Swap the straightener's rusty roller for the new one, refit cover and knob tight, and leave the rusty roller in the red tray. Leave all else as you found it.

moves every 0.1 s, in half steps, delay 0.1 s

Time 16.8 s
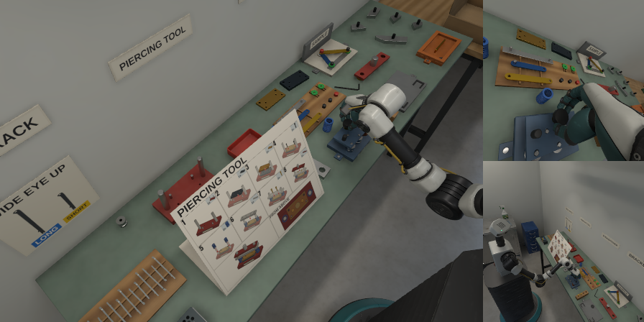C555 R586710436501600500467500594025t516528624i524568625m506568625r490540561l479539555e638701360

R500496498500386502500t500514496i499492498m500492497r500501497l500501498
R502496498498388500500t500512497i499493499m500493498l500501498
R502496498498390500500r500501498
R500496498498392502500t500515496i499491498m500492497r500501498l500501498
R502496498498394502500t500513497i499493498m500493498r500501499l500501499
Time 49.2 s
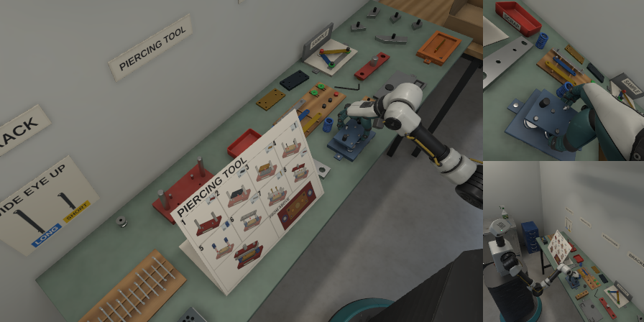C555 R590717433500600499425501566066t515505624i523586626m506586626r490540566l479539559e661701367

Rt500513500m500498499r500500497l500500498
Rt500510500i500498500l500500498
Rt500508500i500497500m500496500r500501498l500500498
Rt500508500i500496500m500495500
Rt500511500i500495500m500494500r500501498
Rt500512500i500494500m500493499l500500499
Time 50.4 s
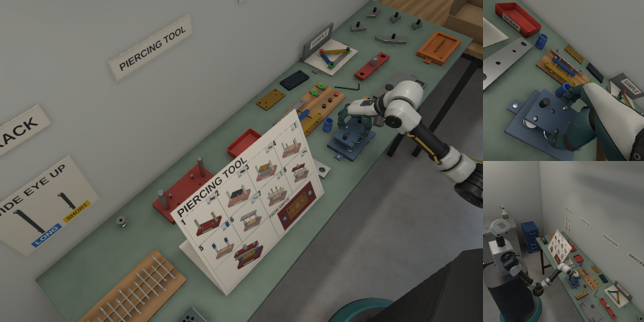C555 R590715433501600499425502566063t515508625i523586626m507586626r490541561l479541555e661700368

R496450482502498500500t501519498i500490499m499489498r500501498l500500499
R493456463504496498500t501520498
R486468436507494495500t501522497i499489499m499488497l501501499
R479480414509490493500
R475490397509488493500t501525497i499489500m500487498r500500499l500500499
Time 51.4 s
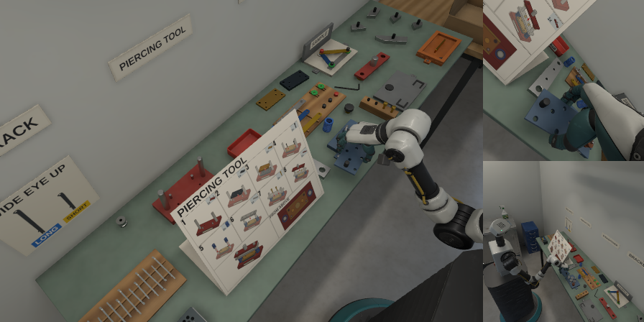C555 R583709401508599511418501557062t515508624i524585625m507585626r490542557l478541552e642712344

R498546480500498498500
R497538486
R499524492
R499514494
hold
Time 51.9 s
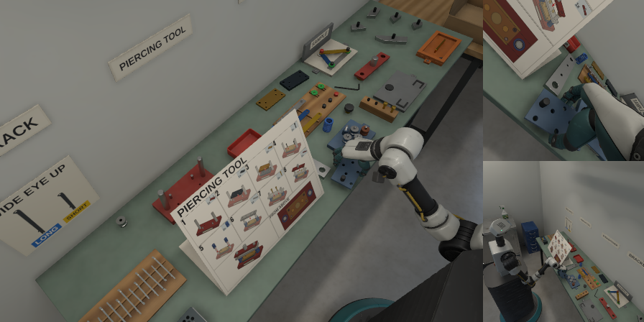C555 R582720398509599511417501556062t516508625i523585625m506585626r489543556l478542551e644716334

hold
hold
R500494498
R500496498
R500500498t500530495m500485497r500500499
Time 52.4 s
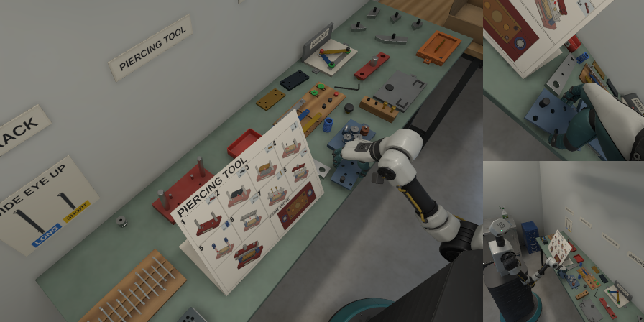C555 R582721398509599511417501556062t516508625i523585625m506585626r489543556l478542551e644716333

R500502498500500498500
R500504498500498498500
R498504496
R500504496
R500502496500500500500
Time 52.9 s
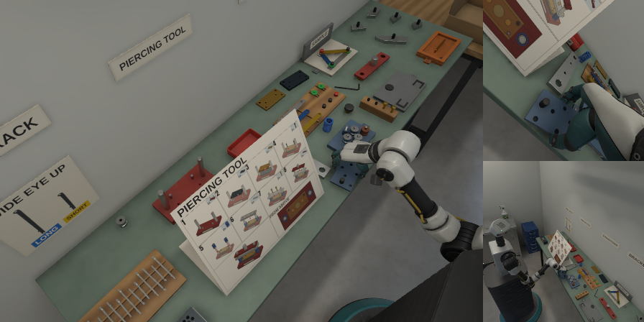C555 R582723398510599511417502555062t515509625i524585625m506585626r490543556l478542551e645716333

R500500498
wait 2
R500500498t501515499i500493500m500492499
Rt501500500i500499500m500499500
Rt500498500i500502500m500502500
Rt500496500i500504500m500504500
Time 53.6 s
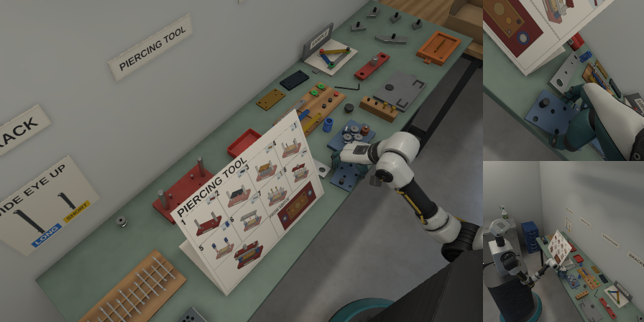C555 R582724398510599511417502555064t515507625i524586625m506586626r490543556l478542551e645716332

Rt500494500i500507500m500506500r500499502l500499501
Rt500495500r501497503l501497503
Rt500498500i500502500m500502500r500498506l500499503
Ri500499500r500499504l501499505
R500494496t500501500r500500503l501499504
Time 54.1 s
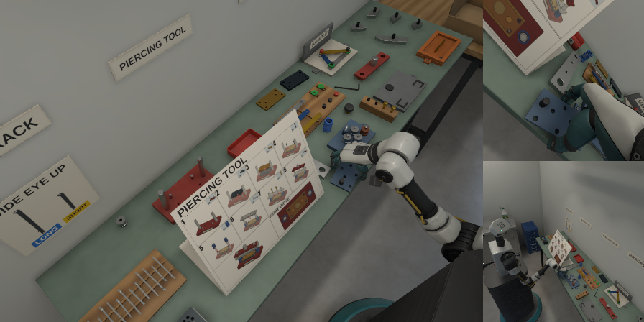C555 R582725398510599511417502555076t515501625i524592625m506592626r490540560l478540554e645716332

R500490496r500500502l501499504
R498482498r500500502
R498472498r500500502l500500502
R500464498r500500502
R500460498r500500502
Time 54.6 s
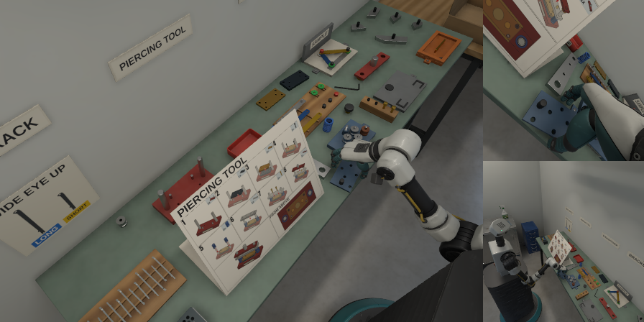C555 R582721398510599511417502555075t515502625i524591626m506591626r490540564l479539559e644716333

R500462498t500498500i500502500m500502500r500500502
R500470498
R500480498i500502500
hold
R500494496
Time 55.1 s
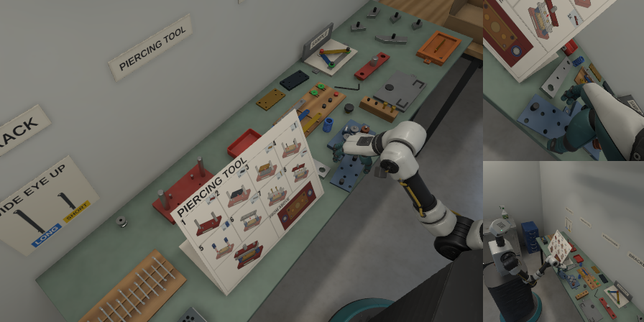C555 R582714398510599511417502555078t515500625i524593626m506593626r490540566l479539559e641714336

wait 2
Ri500501500
Rt500497500i498504500m499487497
Rt500493500i495508500m498464483
Rt500490499i493510499m499456463
Rt500491498i493507498m501465458
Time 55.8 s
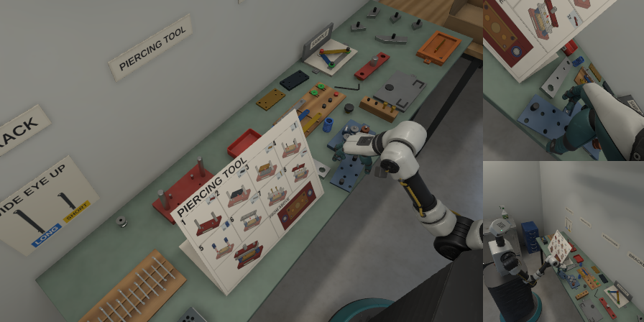C555 R582714398510599511417502555075t515495625i521600626m505568616r490540566l479539559e640714336

Rm501484469
hold
Rt500499500i500503499m500498493
Rm500500495
hold
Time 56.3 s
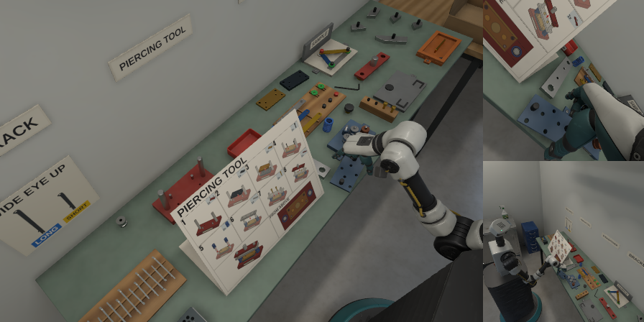C555 R582714398510599511417502555071t515487623i515604624m506543577r490540566l479539559e640714336

hold
R505492507497506506500t500512502i500489502
R515486515497514512500
R526478528494526520500t500513501i500488501
R533472535492536527500t500510500i500489500
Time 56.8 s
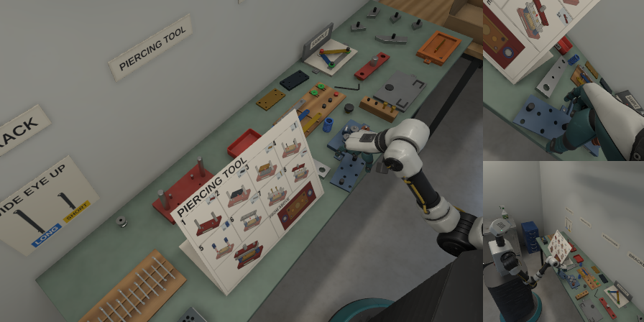C555 R584713400505600508420499560056t515498625i515595626m506543574r490540566l479539559e644714339

R540468542489542533500t500509499i500490499
R542468544489542533500t500510500i500489500
R542468546489544535500t500511500i500489500
R540468544489544535500t500511500i500488500
R540476544489544535500t500509500i500490500
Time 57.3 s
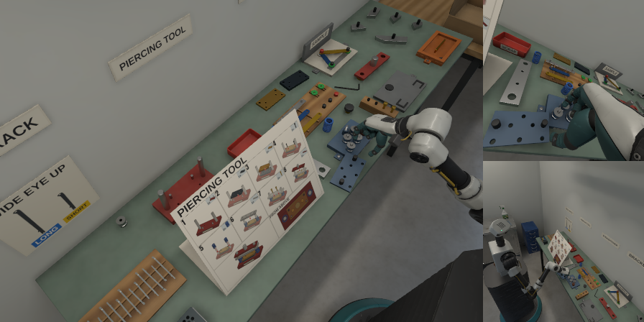C555 R593706412478597502450487586033t515513625i515579626m506543574r490540566l479539559e670709355

R539486542489544535500t500508500i500495500
R538496544489546535500t500499500
R539502542489546535500t500504499i500493499m500500499r500500499l500500499
R538508544489544535500t500501499i500498499m500500501r499500500l501500500
R539512542489544535500t500507499i500494499m500500499r500500499l500500499
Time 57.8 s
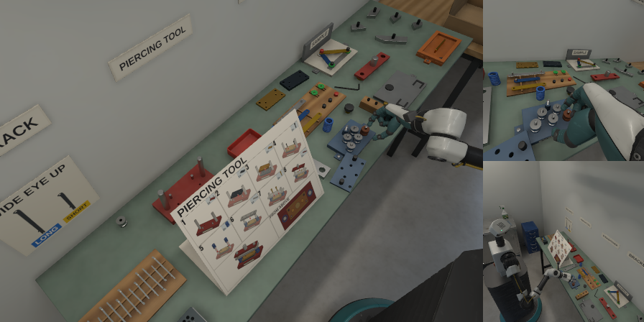C555 R602704423451587506491488599020t515521624i516569625m506543573r490540566l478539559e698691366

R537512539489542535500t500501500i499500500m500500501r500500501l500500501
R533510537491540533500t500505499i500495499m500500499r500500499l500500499
R523506530492532525500t500499501i500503501m500500501r500500501l500500501
R516504520494522518500i500503501
R507500509497512508500
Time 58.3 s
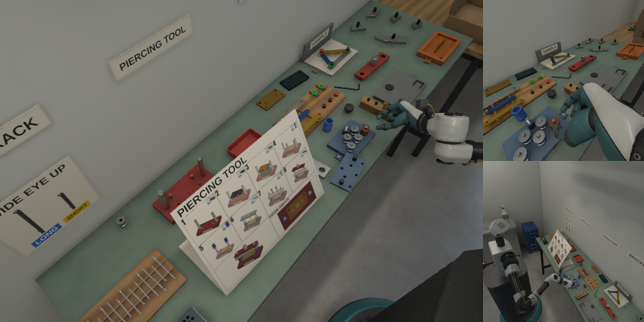C555 R610706433433572518525499597016t515525624i516568625m506543573r490540566l478539559e711675370

Rt500499500
R498498500500502500500
hold
hold
hold
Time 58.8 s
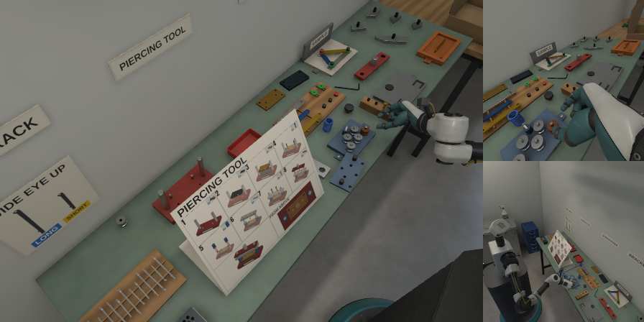C555 R611707434432571520528500596019t515523624i516570626m506543574r490540566l478539560e711674370

hold
R494498497
hold
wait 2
R492506501
R484516505
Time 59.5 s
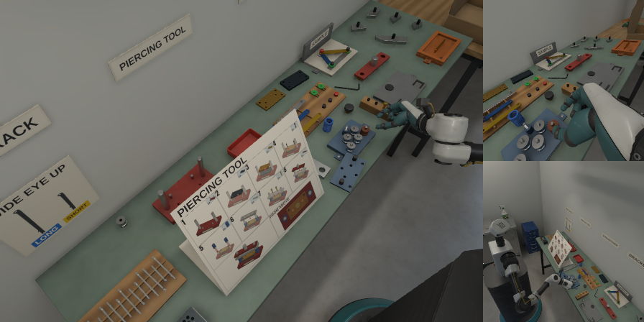C555 R610707434432571520528500596019t515523624i516570626m506543574r490540566l478539560e710677369

R474530504
R469538505
R472540504
R480534502500500500500
R488528501
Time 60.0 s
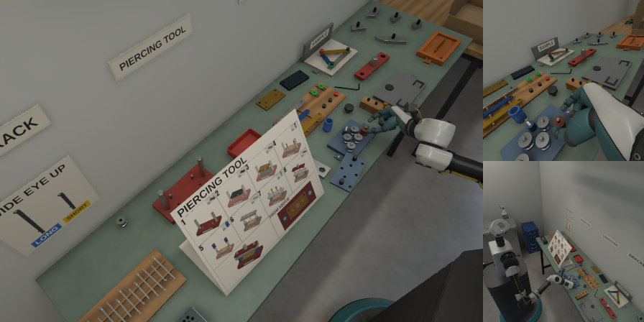C555 R605715436432571520528500596019t515523624i516570626m506543574r490540566l478539560e696699358

R494522499t500505500i499494500
R498516498
R498510498t500505500i500494500
Rt500504500i500498499
R498500498t500499500i501496499
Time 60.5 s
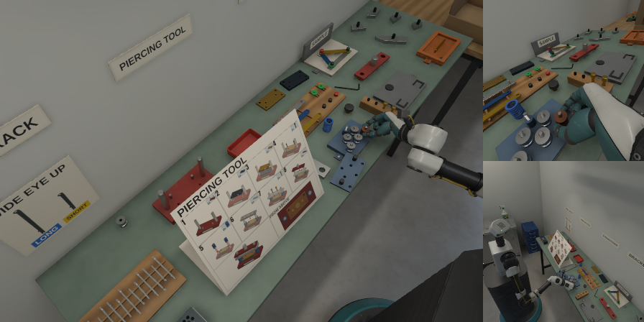C555 R603721436432571520528500596013t515527624i515567626m506543574r490540566l478539560e692704355

Rt500504499i501491498m500501499r500500499l501500499
Rt501509497i502487497m500500497r500500497l501500497
Rt501513497i502484496
Rt501512497m500500497r500500497
Rm500500497r500500497l501500497
R500492496m500500497
R500484498m500500497r500500497
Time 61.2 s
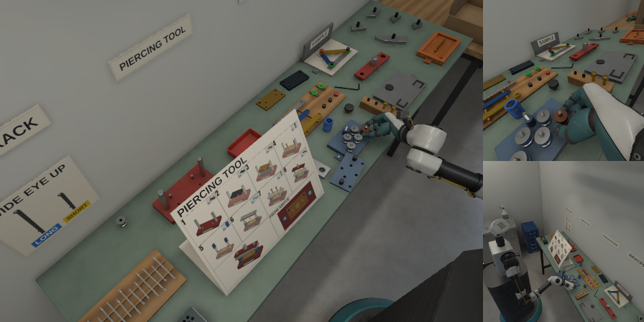C555 R603721436432571520528500596010t515529624i516565626m506544570r490540563l479539557e691704354

R500472498m500500497r500500497l500500498
R500458496
R500450496m500500497r500501497l500500498
R498444498500498500500
R498446504502490498500
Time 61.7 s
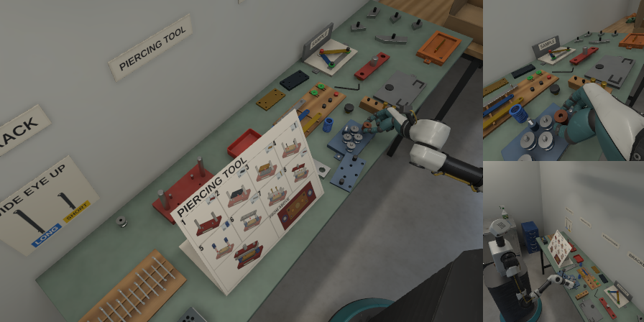C555 R603714437432571520528500596010t515529624i515565626m506544566r490540559l479539553e693701358

R495452514505482494500m500501498r500501499l500501499
R490468525505470490500
R485480535507458489500
R482488541509450489500m500501499r499501499l500501499
R482490543509448489500
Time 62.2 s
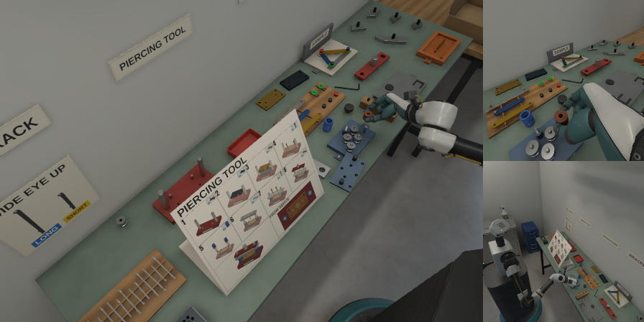C555 R601706441434574509508496600011t515528624i515564626m506545563r490541557l479540552e698688369

R484490543509450487500
R484490541511452487500r500502499l500501500
R483490539511452489500
R483492535509454489500
R486490527507462491500
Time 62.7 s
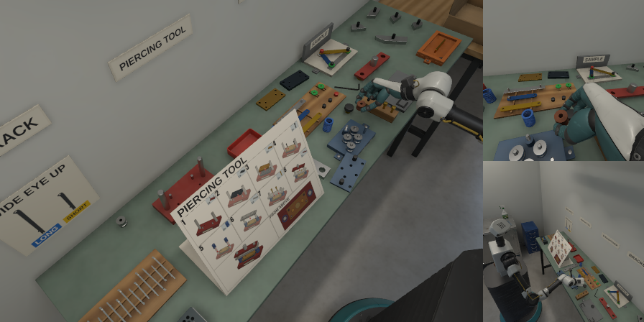C555 R598704451443581488464489593011t515528624i515564626m506545562r490543556l478542551e691683377

R488492517507472493500
R493494505504484496500
hold
R502496496
hold
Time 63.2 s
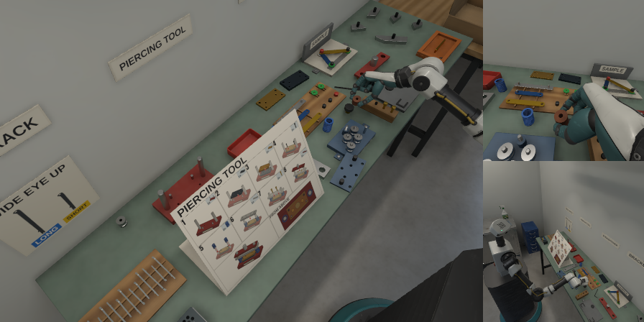C555 R595704456451584479444488582011t515528624i515564626m506545562r490543556l478542551e680682381

hold
hold
R500496496
R503494494
hold
hold
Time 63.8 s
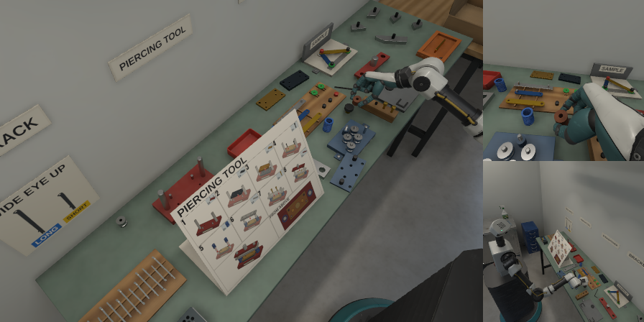C555 R595704456451584479445488582011t515528624i515564626m506545562r490543556l478542551e680682381

hold
R500496498
B500497506
B500492518
B501485534
B502479547
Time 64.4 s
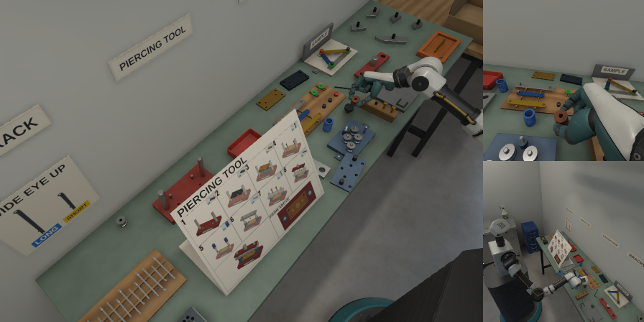C555 R592703455451585479443488581011t515528624i515564626m506545562r490543556l478542551e679682383

B503474558
B503470567
B503467574
B504466577
B504466578
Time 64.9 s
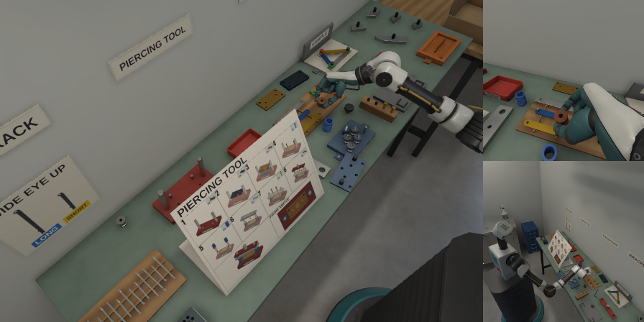C555 R562704454457584469427488567011t515528624i515564626m506545562r490543556l478542551e661682401

B504468574
B503470569
B503474560
B502478549
B502484536
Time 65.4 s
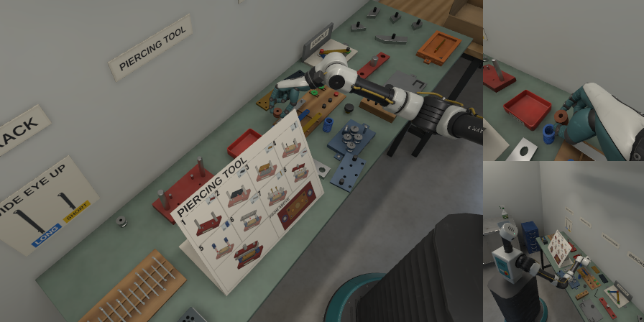C555 R525704442466584459412488547011t515528624i515564626m506545562r490543556l478542551e635682416

B501491520
hold
hold
hold
hold
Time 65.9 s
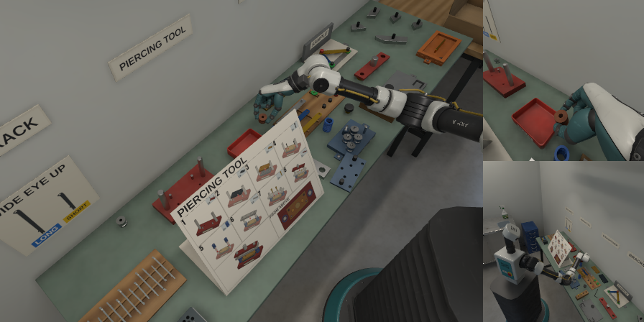C555 R516704437469585456409488540011t515528624i515564626m506545562r490543556l478542551e627682419

hold
hold
hold
hold
R497498490502492500500
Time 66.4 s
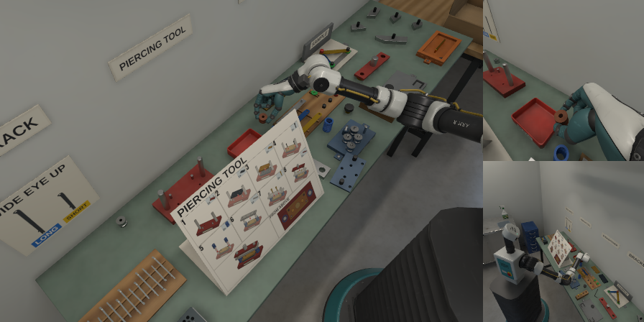C555 R516704437469584456409488541011t515528624i515564626m506545562r490543556l478542551e627682419

R488504481506482499500
R475512470510470497500
R467518461512460495500
R465528459512460495500
R469538459510468495500
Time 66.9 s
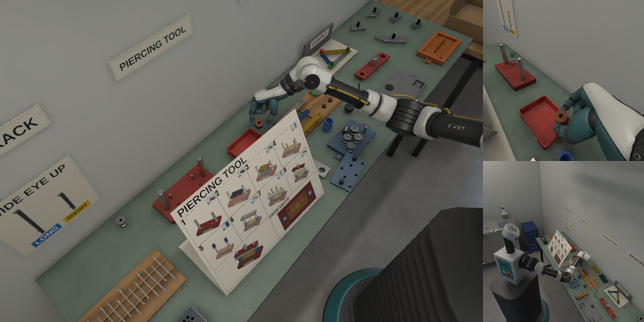C555 R512707432479588456403488521011t515528624i515564626m506545562r490543556l478542551e616684414

R479548468506480497500
R488550479504490500500
R497544492502496500500
R500532496
R502518498
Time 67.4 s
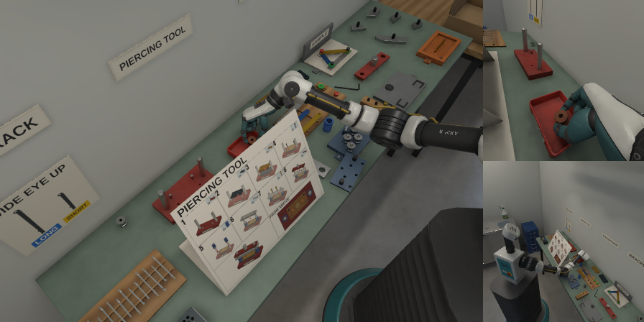C555 R507720426489590458401489504011t515528624i515564626m506545562r490543556l478542551e605684405

R502508498t501509498i502489497
Rt500503499i500496499
Rt500499500i500501500
Rt500497500i499503500
Rt500496500i500505500
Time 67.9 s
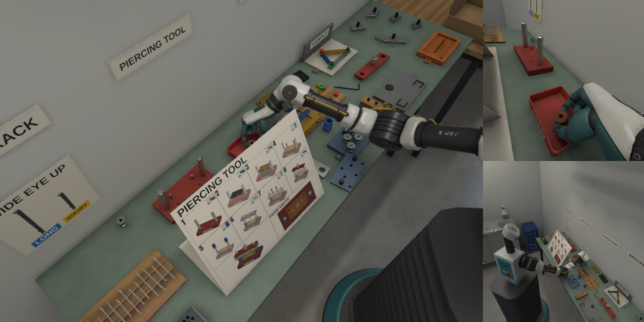C555 R506723426489590458401490504013t515527624i515565626m506545562r490543556l478542551e604685405

Rt500492500i500509500m500499505r500498504l501498502
Rt500495500i500507500m500499506r500499503l500499503
Ri500504500m500500506r500498507l501498506
Ri500500499m500500506r500499504l500499503
Rm500500505l501498503
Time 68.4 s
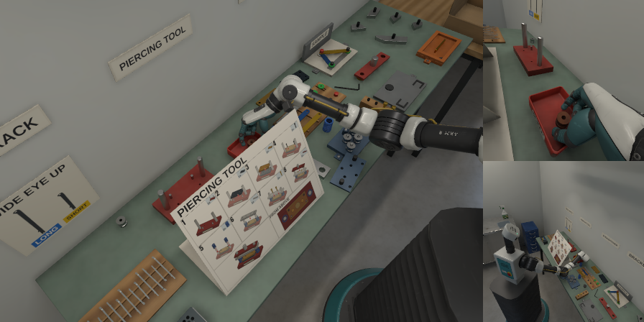C555 R506723426489590458401490504024t515520624i515574626m506544568r490542560l478540554e604685405

Rm500499504r500500502l501499503
Rm500499503r500500502
Rr500500502
Rm500500501r500500502
hold
Rr500499501
R502492496r500499501
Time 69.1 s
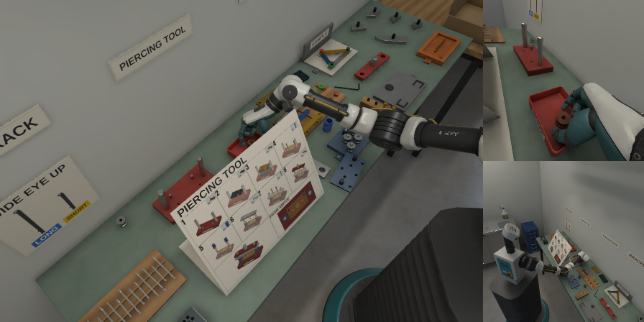C555 R506723426489590458401490504023t515520624i515573625m506543574r490541565l479539559e604685405

R502486496
R502474498
R504460498
R504442498
R506434501500504500500
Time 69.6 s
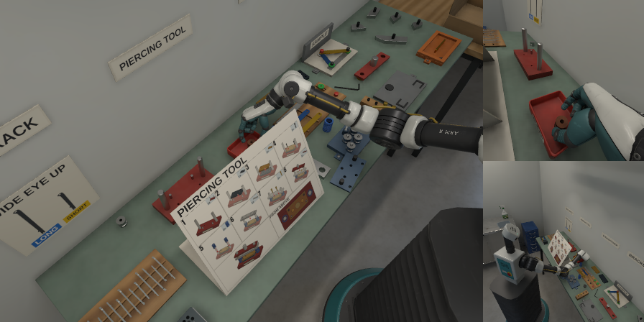C555 R507717426489590458401490504023t515520624i515573625m506543574r490540566l479539559e605684406

R509426507498512502500
R517426516496522502500
R526426526494536501500
R535428535492548503500
R539428538492552503500
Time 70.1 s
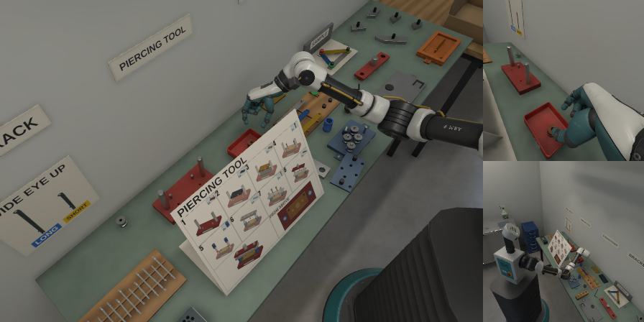C555 R510699431480589459404489524023t515520624i515573625m506543574r490540566l479539559e612683412

R539426538492554503500
R537426535492556503500
R537428535490556503500
R537428535490554505500
R537426537490556505500
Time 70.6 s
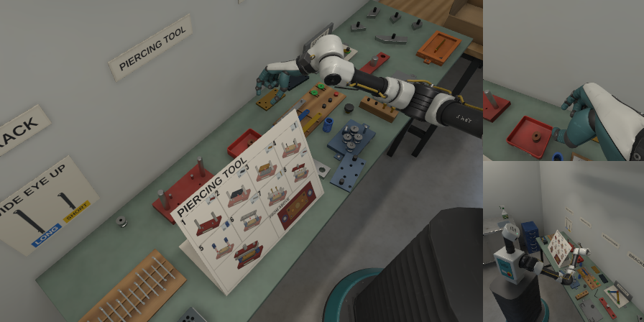C555 R519681441458585467427490567023t515520624i515573625m506543574r490540566l479539559e629677423

R537426537492556503500
R535426537492556503500
R535426535492554503500
R535428535490554503500
R533430535490552503500
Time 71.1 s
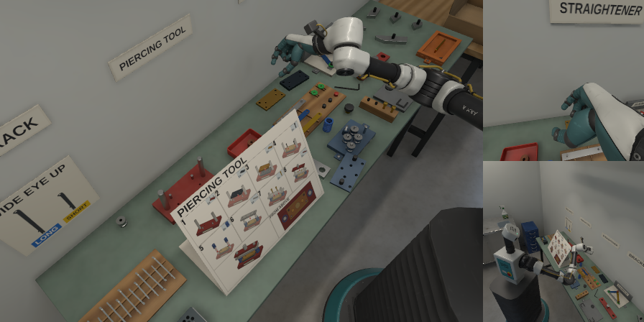C555 R527663452444581486467494594023t515520624i515573625m506543574r490540566l479539559e633668428

R527438531492548501500
R522452522494538501500
R515466513496526500500
R510480505498514500500
hold
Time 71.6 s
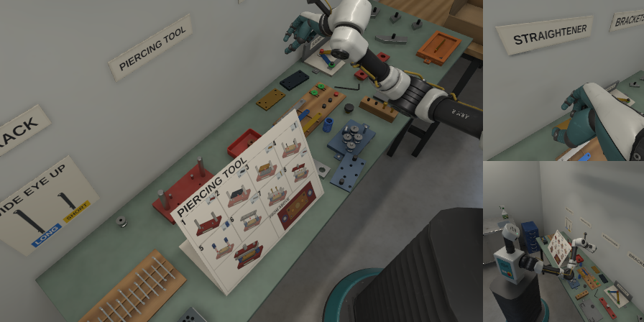C555 R533650460440580501501500600023t515520624i515573625m506543574r490540566l479539559e619671423

R502496498
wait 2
R500496496
hold
R498494496
hold
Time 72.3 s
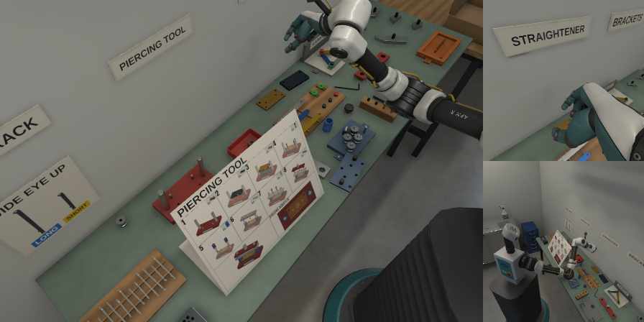C555 R533650460440580501502500600023t515520624i515573625m506543574r490540566l479539559e617671422

hold
hold
hold
B502503500
B506507501
B512512502
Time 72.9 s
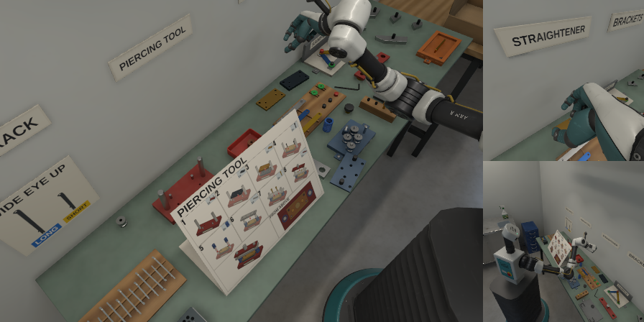C555 R533650460440580501502500600023t515520624i515573625m506543574r490540566l479539559e616671421

B517517504
B521523505
R494498495 B525528505
B529532506
B533536507
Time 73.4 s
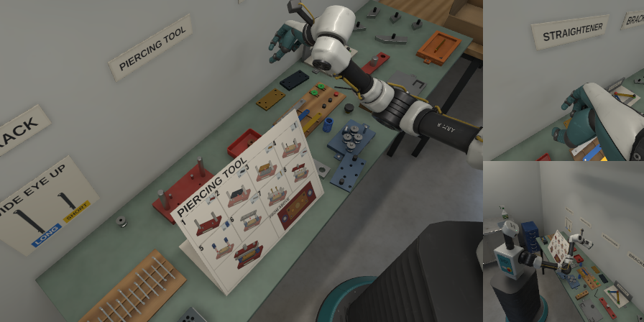C555 R520650447440580500500500600023t515520624i515573625m506543574r490540566l479539559e605671411

B537540508
B540543508
B543547508
B545550509
B548552510
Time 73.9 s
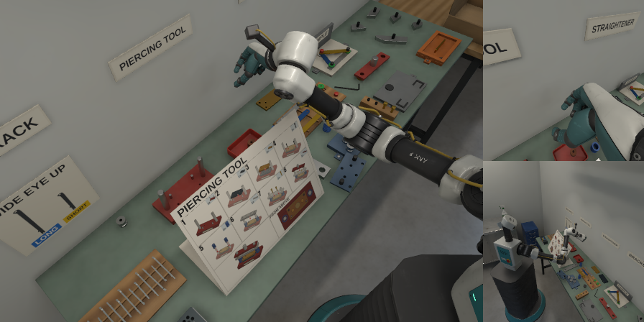C555 R494650422440580499497500600023t515520624i515573625m506543574r490540566l479539559e582671390

B549554510
B551555510
B551556511
B552557511
B552557511
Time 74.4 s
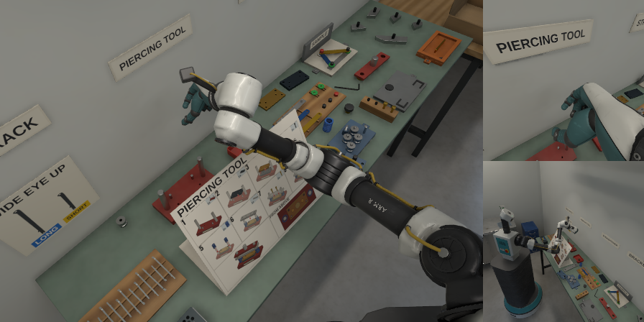C555 R463650389440580496494500600023t515520624i515573625m506543574r490540566l479539559e552671361

B552556510
B550554510
B549554510
B546551510
B545549509
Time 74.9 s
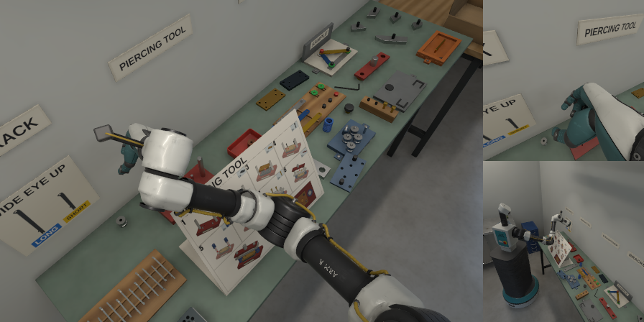C555 R432650355440580494490500599023t515520624i515573625m506543574r490540566l479539559e522671330

B542546508
B539543508
B535538507
B532534507
B528530506
